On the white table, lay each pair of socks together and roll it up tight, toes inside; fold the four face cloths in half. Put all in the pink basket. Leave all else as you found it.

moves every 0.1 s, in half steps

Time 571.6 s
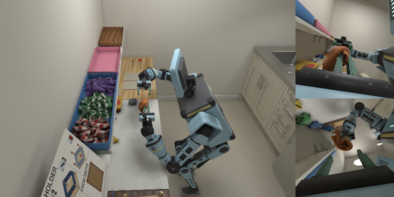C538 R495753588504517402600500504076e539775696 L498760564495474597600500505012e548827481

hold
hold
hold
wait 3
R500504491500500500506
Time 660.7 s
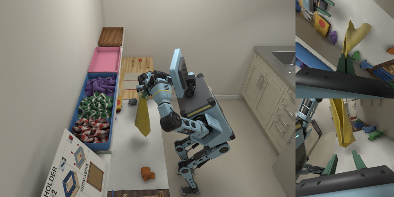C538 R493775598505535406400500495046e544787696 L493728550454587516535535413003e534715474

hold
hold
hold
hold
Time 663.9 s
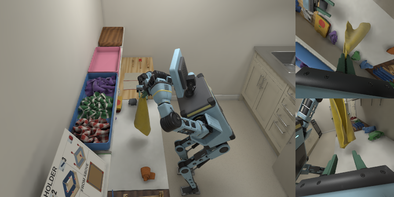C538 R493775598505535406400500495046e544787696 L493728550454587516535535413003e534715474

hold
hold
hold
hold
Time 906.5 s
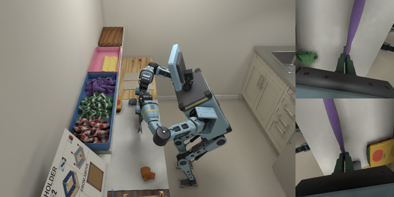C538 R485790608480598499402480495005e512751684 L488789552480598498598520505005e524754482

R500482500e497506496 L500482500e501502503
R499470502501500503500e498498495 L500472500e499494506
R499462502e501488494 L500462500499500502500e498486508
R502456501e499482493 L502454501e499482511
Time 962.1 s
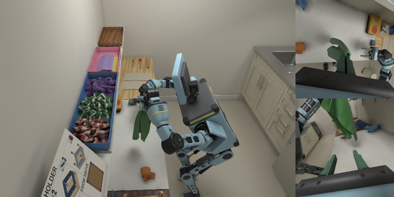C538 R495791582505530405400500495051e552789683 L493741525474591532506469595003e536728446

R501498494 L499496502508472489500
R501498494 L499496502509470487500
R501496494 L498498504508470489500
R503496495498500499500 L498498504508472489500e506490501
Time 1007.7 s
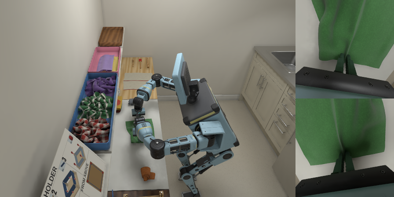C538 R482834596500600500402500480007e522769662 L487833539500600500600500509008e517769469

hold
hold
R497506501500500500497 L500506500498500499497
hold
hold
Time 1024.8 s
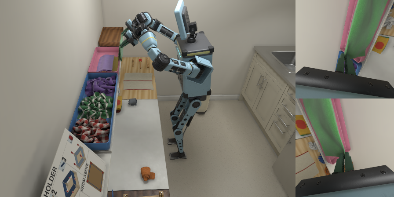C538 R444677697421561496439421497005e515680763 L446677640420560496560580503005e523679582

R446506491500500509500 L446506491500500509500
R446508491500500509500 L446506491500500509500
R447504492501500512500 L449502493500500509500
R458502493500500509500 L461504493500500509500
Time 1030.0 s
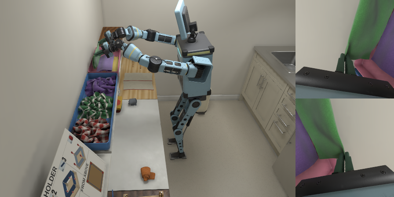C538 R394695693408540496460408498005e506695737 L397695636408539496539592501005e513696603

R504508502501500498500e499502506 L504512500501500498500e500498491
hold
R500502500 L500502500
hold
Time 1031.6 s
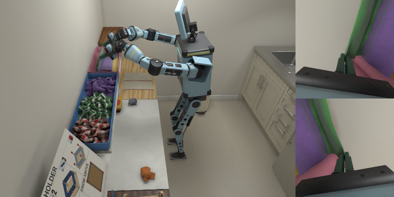C538 R403701693413550496450413498005e506696745 L406701636413549496549587502005e514696595

R530518500500500487500 L529518502501500485500
R530520500500500484500 L527518501501500485500
R529522502501500480500 L527522501501500482500
R527520501501500480500 L527522501499500481500
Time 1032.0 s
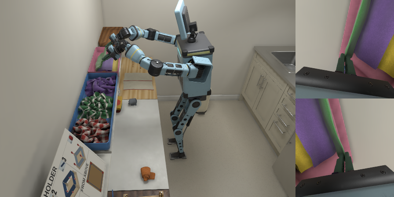C538 R409706694420560496440420497005e507696747 L412706637419559497559581503005e514696593

R528522499501500480500 L529522502500500479500
R527522501500500479500 L527522501501500480500
R527522501500500479500 L527524501501500480500
R527524501501500480500 L527526501501500480500
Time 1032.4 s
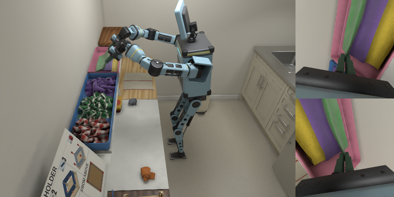C538 R415710694429571497429429497005e507696747 L418711637429570497570571503005e514696592

R528524499501498480500 L527524501500500479500
R527522501501498480500 L525522500500500479500
R527522501500500479500 L526522503501500480500
R525522500500500479500 L525522500501498480500
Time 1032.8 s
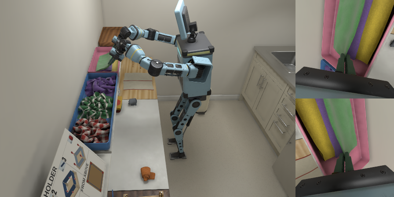C538 R421715694441580497420441496005e507697747 L424716637440580498580560503005e514697593

R522520501501500480500 L523520499500500479500
R522518501501500480500 L521516500500500479500
R521516500500500479500 L520514501501500480500
R515512501501500482500 L515512501500500484500
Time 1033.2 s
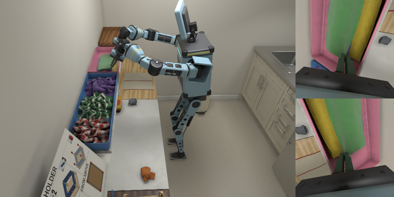C538 R426720694453588498412453496005e506697745 L429719637453588498588547504005e514697595

R511508501501500489500 L512510499499500488500
R504504500501500494500
Re501492498
R501500498500500500500
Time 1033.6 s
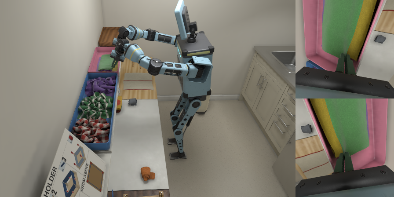C538 R427721694459591498409459496005e506696743 L430721637457590498590543504005e513697597

hold
hold
hold
R500500500
hold
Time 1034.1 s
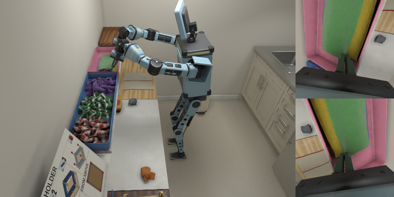C538 R427721694458591498409458496005e506696743 L430721637457590498590543504005e513697597

R500500500500500500510 L500500500500500500510
R500500500500500500507 L500500500500500500507
hold
hold
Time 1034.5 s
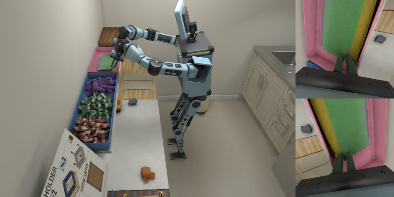C538 R427721694458591498409458496012e506696743 L430721637457590498590543504012e513697596

hold
hold
R500500500500500500506 L500500500500500500506
hold
hold
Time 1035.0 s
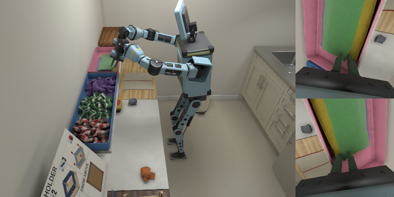C538 R427721694458591498409458496018e506696743 L430721637457590498590543504018e513697597

hold
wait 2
R502492501 L502494501e504488502
R504486500499500502503 L504486500500498500503e504486502
R507478499 L506476501e503486499
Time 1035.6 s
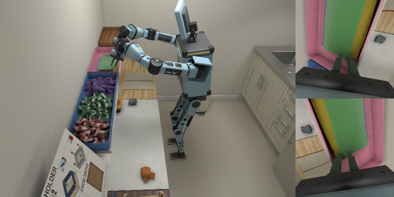C538 R428719694457590498410457496020e507695744 L430719637457590498590543504018e514695597

R508480502499500502500 L508480502500500500505e501490498
R506472501 L506472501499500502500
R506468501500500504506 L507468499500500504504
R504474500500500504500 L504474500500500504500
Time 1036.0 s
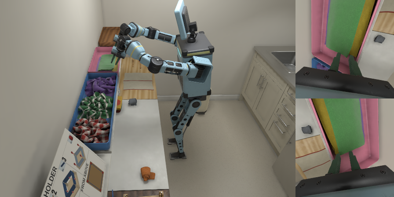C538 R429713694455589498411455496027e507692745 L432713638455589498589545504027e514692596

R502472501501500507503 L503472499500500504503
R500470500501500507500 L502470501501500507500
R502472501501500507504 L500472500500500509504
R500472500498500508500 L500472500500500509500
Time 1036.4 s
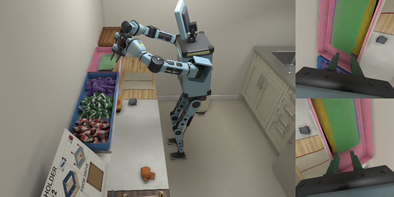C538 R430707694450587498413450496034e508690746 L432707638451587498587550504034e515690595

R500472500498500508500 L500472500499500506500
R500478500500500504500 L500478500500500504500
R500484500501500503500 L499486502500500504500
R500492500501500503500 L500492500
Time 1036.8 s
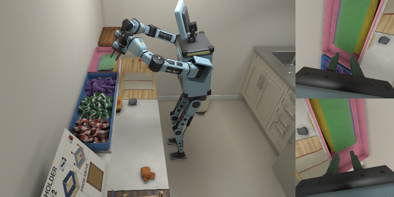C538 R430702695447585497415447496034e508688746 L432702638447585497585553504034e516688595

hold
R500500500
hold
R503500499 L503500499
R517500502499500502500 L516502495
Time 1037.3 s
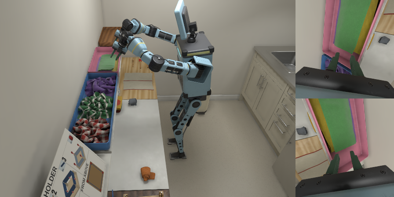C538 R430702694447585497415447496034e508688747 L433702638447585497585553504034e516688594

R532500508500500504500 L533502488501500503500
R549500510500500504500 L552500480499500506500
R561500510500500504500 L563502475499500506500
R564504512502500505500e515504556 L568506471502500505500e525510427
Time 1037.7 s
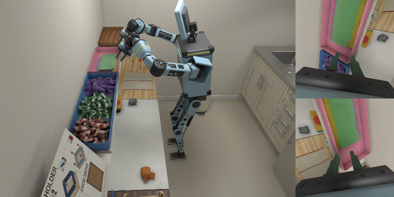C538 R441702697443582497418443496034e510690757 L444702633443582497582557504034e519691582

R560512514500500504500 L564512469500500504500
R559522516496500500500 L557522465
R556534514492500494500 L552534462501500498500
R551540514491500491500 L548540458500500496500
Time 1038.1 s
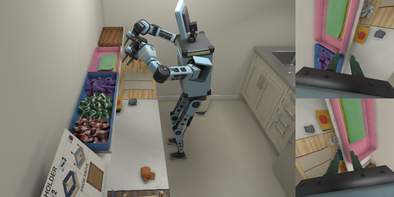C538 R454708700444582494418443498034e513693768 L457707626442581497581558504034e524694568

R551544514490500490500 L547542455500500496500
R551548514490500490500 L544544456500500496500
R549546515490500490500 L543540457500500496500
R539536512492498494500 L534532466
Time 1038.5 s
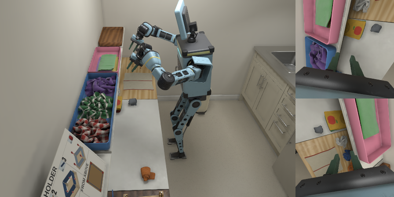C538 R464717703449585487414449502034e516701777 L466716616444582497582557504034e532700557

R527524510494498494500 L524524477
R513512505 L511512488
L502504496
hold
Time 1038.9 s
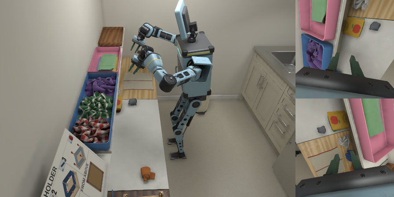C538 R467720704451586485413451503034e518703780 L468718614444583497583556504034e535702553

hold
hold
B500502500
B500504500
L501500498 B499506500
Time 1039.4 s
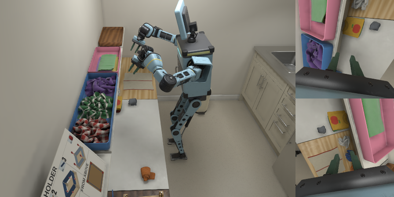C538 R467720704451586485413451503034e518703779 L468718614444583497583556504034e534702553

R499500497 B499509500
B499512500
B499514500
B498516500
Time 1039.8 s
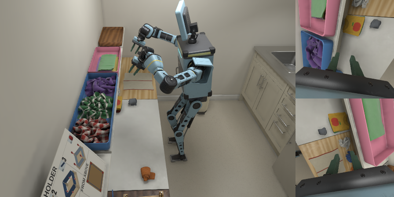C538 R467720699451586485413451503034e518703775 L469718609444583497583556504034e535702548

B498519500
B498521500
B498523500
B497525500
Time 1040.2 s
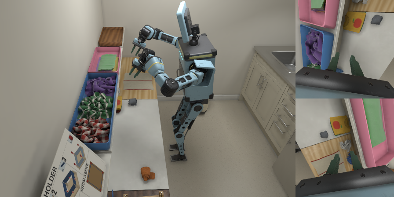C538 R469720690451586485413451503034e520703766 L471718600444583497583556504034e537702539

B497527500
B497529500
B497531500
B497533500
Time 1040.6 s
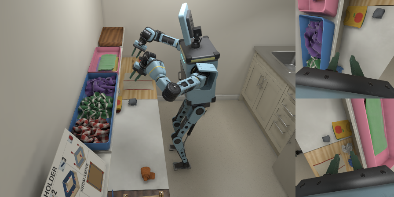C538 R471720677451586485413451503034e522703753 L473718587444583497583556504034e539702526

B497534500
B497535500
B496536500
B496538500
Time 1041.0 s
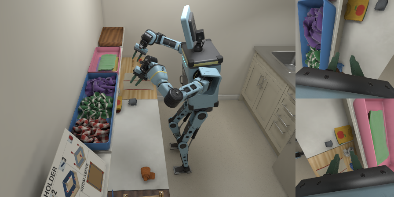C538 R473720662451586485413451503034e524703738 L475719572444583497583556504034e541702511

B496539500
B496539500
B496539500
B496540500
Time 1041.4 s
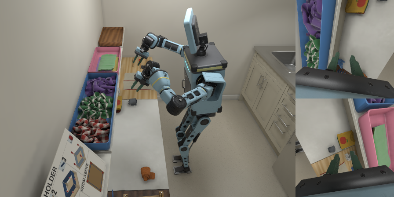C538 R476720645451586485413451503034e527703721 L478719555444583497583556504034e543702494

B496540500
B496540500
B496540500
B496539500
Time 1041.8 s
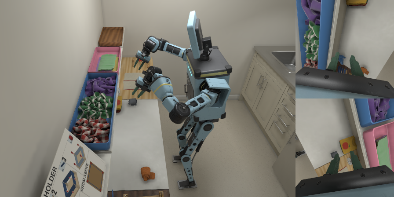C538 R478720628451586485413451503034e529703704 L480719538444583497583556504034e546702477

B496539500
B496538500
B497537500
B497537500
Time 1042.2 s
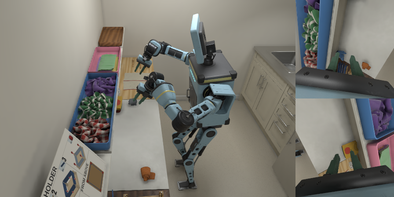C538 R481720611451586485413451503034e532703687 L483718521444583497583556504034e549702460

B497535500
B496534500
B496532500
B497531500
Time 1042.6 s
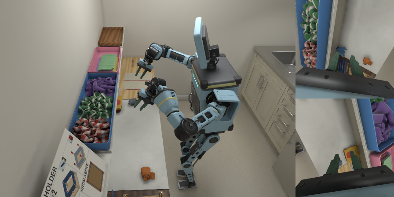C538 R483720596451586485413451503034e534703672 L485719506444583497583556504034e551702446

B497529500
B497527500
B498525500
B498523500
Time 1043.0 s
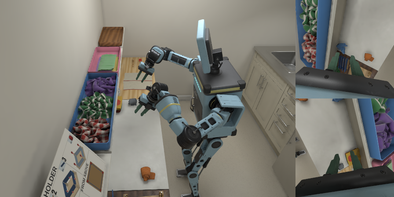C538 R485720584451586485413451503034e536703660 L487719494444583497583556504034e553702434

B498521501
B498519500
B498516500
B499513500
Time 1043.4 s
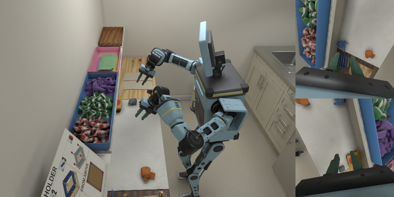C538 R486720576451586485413451503034e537703652 L488719486444583497583556504034e554702425

B499511500
B499509500
B499506500
B500503500
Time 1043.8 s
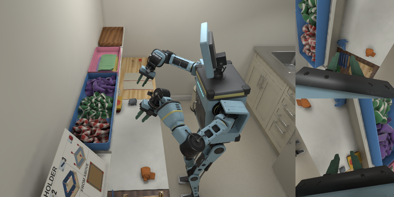C538 R487720572451586485413451502034e538703648 L489719482444583497583556504034e555702421

hold
hold
hold
hold
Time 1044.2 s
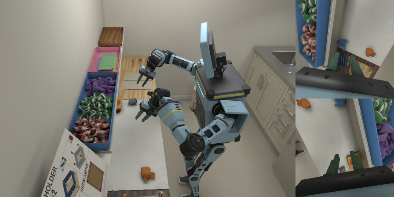C538 R487720572451586485413451503034e538703648 L489719482444583497583556504034e555702421

hold
R500504500 L500504500
R497516501501500498500e490522497 L497516501501500498500e490522502
R496532500500500496500e477544497 L496532500499500497500e479544500
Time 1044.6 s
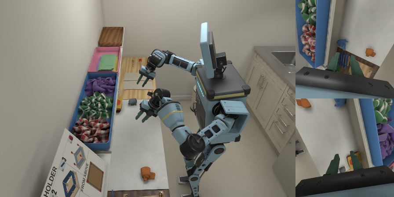C538 R487721572451586485413451503034e537704648 L489720482444583497583556505034e554704421

R496546500e470560497 L496544500500500496500e469560499
R496544500e467566498 L496544500e467566498
R500546500e468570496 L500546500e470570497
R503552499500500500500e472574497 L503552499e473574499
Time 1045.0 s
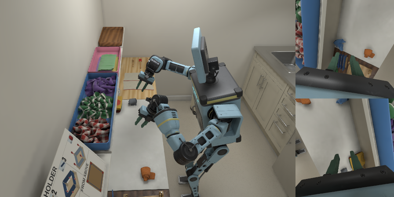C538 R486733572453587485412453503034e530719647 L488732482446584497584554505034e548719421

R502542501e477562497 L502542501e477562501
R500536500e480552496 L501536503e478554502
R500536500e480550494 L500534500e481552501
R503534499e482550495 L501534498e483550502
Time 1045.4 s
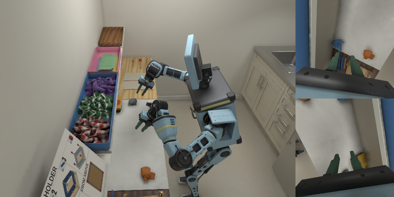C538 R486742572453587485412453503034e526732647 L488740482446584497584554505034e543732421

R502536501502500501500e484550496 L500536500e483550502
R500536500e485548494 L502536501499500502500e485548503
R500534500e487546495 L502534501e487546502
R501530498499500502500e488542496 L500530500e487542502
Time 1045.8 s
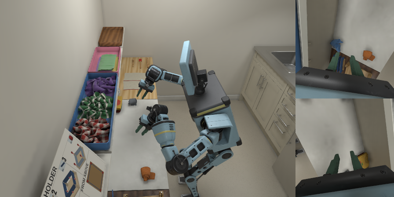C538 R486749572453587486412452502034e522743645 L488748482445584497583555505034e540742421

R501534498e488546496 L500534500e487546502
R500538500e488548496 L502536501e489548503
R502538501e490546497 L500536500e489546503
R502538501e490546497 L500538500e490548502
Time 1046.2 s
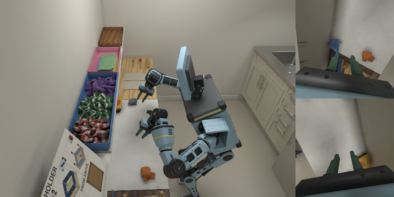C538 R487757572452586485412452503034e520753645 L488756482445584497583555505034e537752422

R500540500e491548495 L500540500499500502500e492550502
R500536500e493544496 L500536500e492544502
R500534500501500503500e493540496 L500534500e493540501
R500534500e491542495 L502534501e494538499
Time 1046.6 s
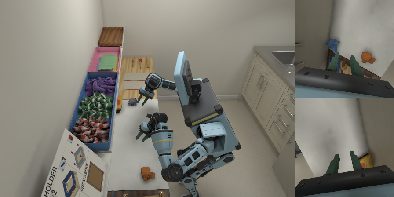C538 R487765572451586485413451502034e518763644 L488764482444583497583556504034e536762422

R500530500e490540493 L502530501e494536499
R500520500e492532494 L501522498e494526499
R500510500e496518495 Le496512498
L500502500
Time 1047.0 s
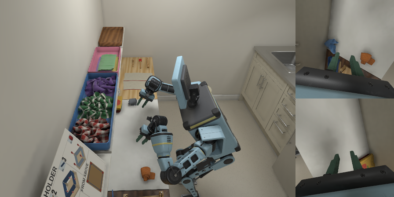C538 R487770572451586485413451502034e517769642 L489769482444583497583556504034e534768422

hold
hold
hold
R502502501498500499500 L498504499
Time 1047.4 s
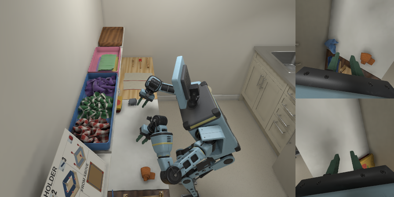C538 R487770572451586485413451502034e517769642 L489768482444583497583556504034e534767422

R502506501493500496500 L493512496501500503500e511498488
R503512499488498493500e515506524 L486522492e519492478
R504520500481496490500e524506540 L480532487e525492475
R506522501474496489500e533510549 L474540486e525500475
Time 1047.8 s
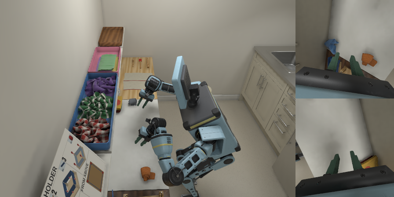C538 R487772572455587477411455505034e520770647 L486773480443582497582557505034e538766419

R506524501473496488500e537514549 L472544485501502503500e522510480
R506524501474496486500e535522544 L472544485
R506522501474496486500e532534533 L472542485
R506522501472496485503e532538529 L472542485501500503500
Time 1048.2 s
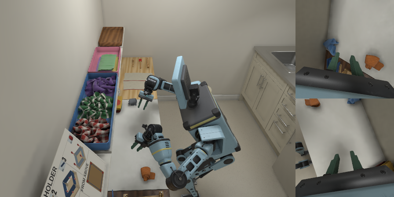C538 R489777572465584459406467511034e527775656 L480782477442582498582558504034e542770415

R506522501471494487500 L470542484
R506522501473492488500 L470542484501500503500
R507522499473490490500 L467538485500500504500
R507522499473490490505 L466538484499500506500
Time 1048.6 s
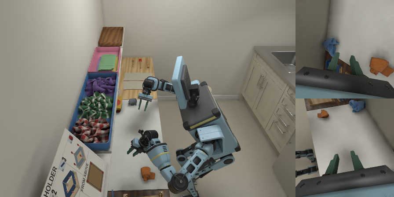C538 R490781572475578442403477511037e534783662 L474790474441581498580559504034e544774414

R507520499473490490500 L464536483
R507520499473490490500 L463534480500500504500
R507520499472490489500 L463534480501500507500
R508518502472488489505 L465534481499500506500
